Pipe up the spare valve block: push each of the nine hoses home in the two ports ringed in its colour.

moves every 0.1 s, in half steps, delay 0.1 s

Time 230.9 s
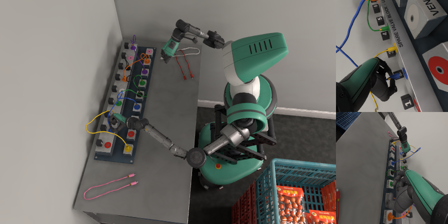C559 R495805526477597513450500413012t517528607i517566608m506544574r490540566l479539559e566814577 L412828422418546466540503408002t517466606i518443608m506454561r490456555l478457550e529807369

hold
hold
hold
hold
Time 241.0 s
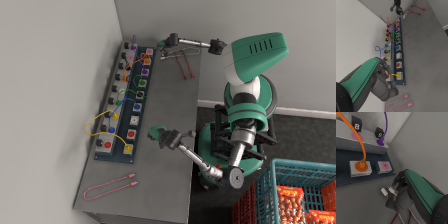C559 R485842572500600500443500582012t517528607i517566608m506544574r490540566l479539559e575829572 L484783381476597491536500407012t517472607i517434608m506456574r490460566l479461560e561788338

R499530503500502500500
hold
hold
hold
hold
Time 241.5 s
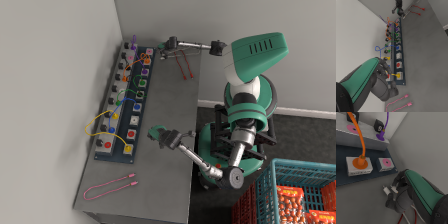C559 R485846572500600500444500583012t517528607i517566608m506544574r490540566l479539559e576830572 L484783381476597491536500407012t517472607i517434608m506456574r490460566l479461560e561788338

R501512502
R501524502501498502500
R500528500
R500522500
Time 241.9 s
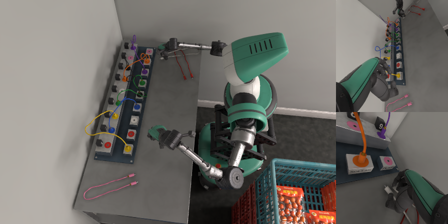C559 R485850573499600500443499582012t517528607i517566608m506544574r490540566l479539559e578831572 L484783381476597491536500407012t517472607i517434608m506456574r490460566l479461560e561788338

R500522500
R500518500
R500512500
hold
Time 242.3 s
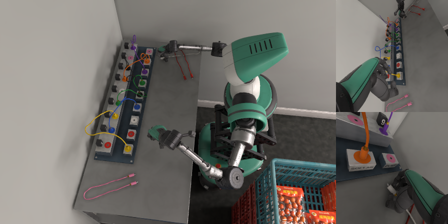C559 R485854572499600500443499582012t517528607i517566608m506544574r490540566l479539559e579832571 L484783381476597491536500407012t517472607i517434608m506456574r490460566l479461560e561788338

hold
Rt500503500i500497500
Rt500505500i500495500
hold
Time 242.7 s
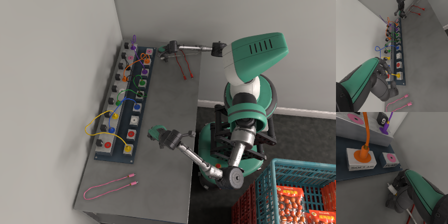C559 R485854572499600500443499582009t517530607i518564608m506544574r490540566l479539559e579832571 L484783381476597491536500407012t517472607i517434608m506456574r490460566l479461560e561788338

Ri500495500
Rt500500499i500499500
Rt501508495i502490494m500500499r500500499l500500499
Rt503519488i505481487m500500497r500500497l501500497
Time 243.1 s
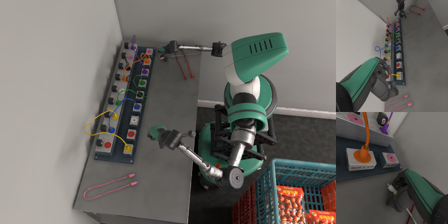C559 R485854573499600500443499582003t517533605i518560607m506544573r490540565l478539559e579832571 L484783381476597491536500407012t517472607i517434608m506456574r490460566l479461560e561788338

Rt504526483i506475481
Rt504524485i505478484m500500497r500500497
Rt504525484i505476484m500500497r500500497l501500498
Rm500500497l500500498
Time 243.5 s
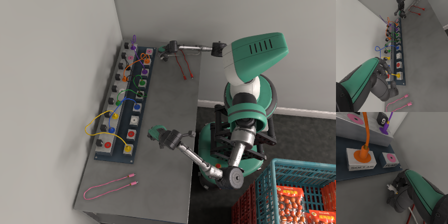C559 R485854573499600500443499582001t517536605i519559606m506544570r490540562l479539556e579832571 L484783381476597491536500407012t517472607i517434608m506456574r490460566l479461560e561788338

Ri505476483m500500497r500500497l500500498
Ri505475481m500500497r500500497l500500498
hold
R502496499m500500497r500501497l500501498
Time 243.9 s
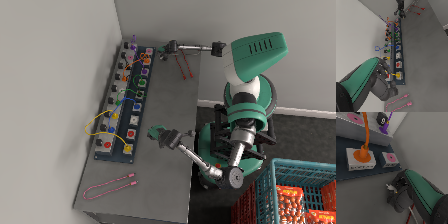C559 R485854573499600500443499582000t517536605i519559607m506544566r491540559l479539553e579832571 L484783381476597491536500407012t517472607i517434608m506456574r490460566l479461560e561788338

R511480496
R520464491500498500500
R525468488500486500500m500501498r499501499l500501499
R527478487500472500500
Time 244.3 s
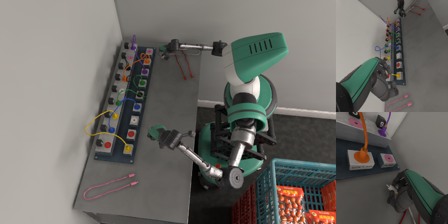C559 R488848571499600500440499580000t517536605i519559607m506544564r490541557l479541552e582831573 L484783381476597491536500407012t517472607i517434608m506456574r490460566l479461560e561788338

R525488488500464500500
R522492490499462498500r500502499l500501499e543480524 L500498500
R521494488499464498500
R523492487500464500500
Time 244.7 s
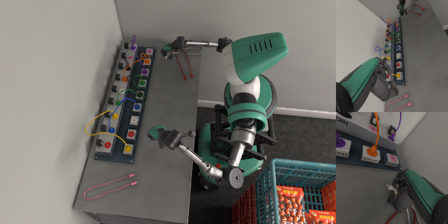C559 R493847568499600500421499561001t517536605i519559607m506545563r490543556l478542551e591827578 L484783381476597491536500407012t517472607i517434608m506456574r490460566l479461560e561788339

R524492486500464500500
R525494488500464500500
R525498488500464500500
R525498488500464500500
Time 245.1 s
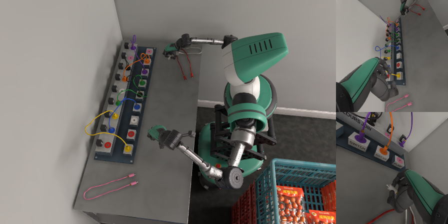C559 R499845566499600501407499538001t517536605i519559607m506545563r490543556l478542551e600826579 L484783381476597491536500407012t517472607i517434608m506456574r490460566l479461560e561788339

R525498488500464500500
R525500488500464500500
R527500487500464500500
R527500487500464500500
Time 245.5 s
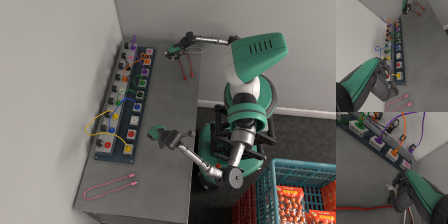C559 R504845563498600501401498511001t517536605i519559607m506545563r490543556l478542551e607827578 L484783381476597491536500407012t517472607i517434608m506456574r490460566l479461560e561788339

R525502488499464498500
R525502488499464498500
R525502488500464500500
R524504486500464500500
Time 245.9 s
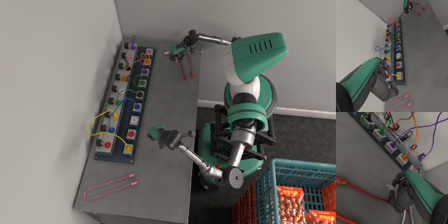C559 R510846560498600500402498481001t517536605i519559607m506545563r490543556l478542551e612828576 L484783381476597491536500407012t517472607i517434608m506456574r490460566l479461560e561788339

R523504487500464500500
R522504490500464500500
R522508490499462498500
R522508490499464498500
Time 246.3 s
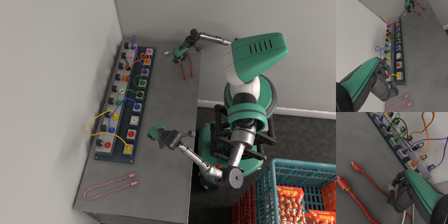C559 R514847558499600500409499459001t517536605i519559607m506545563r490543556l478542551e614829575 L484783381476597491536500407012t517472607i517434608m506456574r490460566l479461560e561788339

R525514488500470500500
R529522486500476500500
R523528487500486500500
R514528492t504519489i504480486
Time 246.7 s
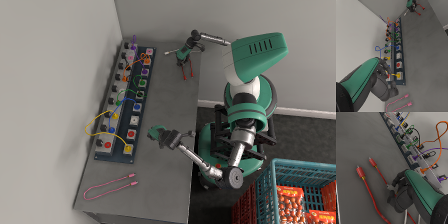C559 R520852555498600500418499443001t517536605i519559607m506545563r490543556l478542551e617831573 L484783381476597491536500407012t517472607i517434608m506456574r490460566l479461560e561788339

R505518497t501507497i501492496
Rt500499500i500500501 L500500500
R501502502i500501500
Rt500499499i500502500
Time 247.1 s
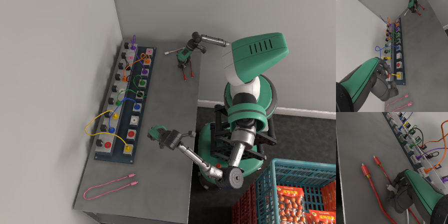C559 R520854555498600500418498443003t517534606i519560608m506545563r490543556l478542551e619831572 L484783381476597491536500407012t517472607i517434608m506456574r490460566l479461560e561788339

Rt500498499i500502500
Rt500495499i500506500m500500502r500499501l500499501
Rt500492502i499508501m500499506r500499502
Rt500493501i498508501m500498507r500498506l501498505
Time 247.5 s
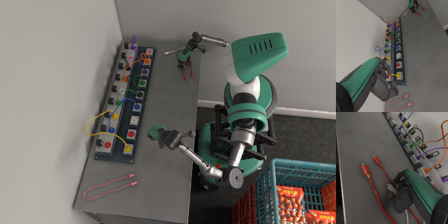C559 R520854555498600500418499443010t517529605i519564607m506544565r490542557l478541551e619831572 L484783381476597491536500407012t517472607i517434608m506456574r490460566l479461560e561788339

Rt500497501i498506501m500499507r500499504l501499504
Ri498505501m500500506r500498507l501499506
Rr500499505
R500498500t500501500l500499504
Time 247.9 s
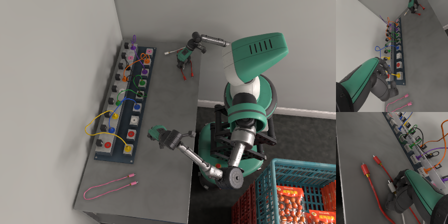C559 R520854555498600500418499443015t517526606i517570607m506543573r490540564l479540557e619831572 L484783381476597491536500407012t517472607i517434608m506456574r490460566l479461560e561788339

R500486500i499501502m500500501r500500502l500500502
R500472500i499499501l500500501
R500466500i500497500
R500466500i500497499
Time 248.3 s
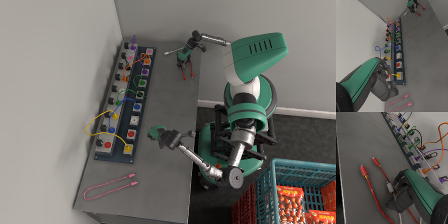C559 R520849555498600500418499443015t517527606i517570609m506543574r490540566l478539559e617830573 L484783381476597491536500407012t517472607i517434608m506456574r490460566l479461560e561788339

R502478499i500497499
hold
R500500500i500499500
hold
R500496500t500501500i500498500
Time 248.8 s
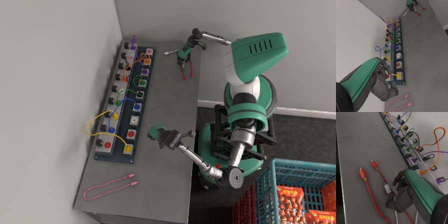C559 R521846555499600500418499443013t517527606i517567608m506543574r490540566l478539559e617830574 L484783381476597491536500407012t517472607i517434608m506456574r490460566l479461560e561788339

R500476504499500498500t501504498i501495498
R503456510494504497500t500501500i500499500
R505456513485512494500t501505498i501495498m500500499r500500499l500500499
R506464510479518491500t500499501i500501501m500500501r500500501l501500500
